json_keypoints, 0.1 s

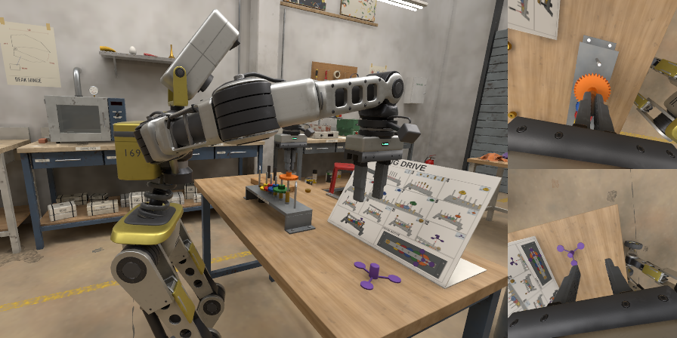R 500 -322 246, 0 0 -100, -93 -37 0, 43. L 415 107 210, 0 0 -100, -93 -37 0, 7. Base. Camera 232 -822 407, 5 97 -22, 100 -5 2
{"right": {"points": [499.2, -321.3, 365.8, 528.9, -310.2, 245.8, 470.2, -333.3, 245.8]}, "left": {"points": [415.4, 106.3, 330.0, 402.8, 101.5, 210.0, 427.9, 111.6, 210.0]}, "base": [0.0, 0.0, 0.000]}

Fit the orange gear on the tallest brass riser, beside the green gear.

{"right": {"points": [499.2, -321.3, 365.8, 528.8, -310.2, 245.8, 470.1, -333.3, 245.8]}, "left": {"points": [415.3, 106.3, 327.0, 406.0, 102.8, 207.0, 424.7, 110.3, 207.0]}}
